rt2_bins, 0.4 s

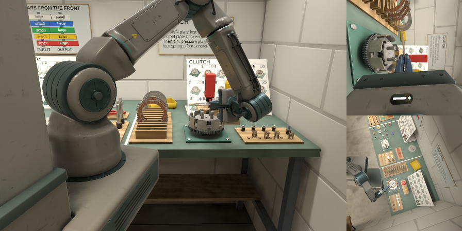R 519 -213 919, 74 64 -21, 17 13 98, 2. Base. Camera -351 -319 1155, 91 27 -31, 29 -96 1

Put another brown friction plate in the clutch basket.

0 128 124 122 132 123 128 255 128 128 128
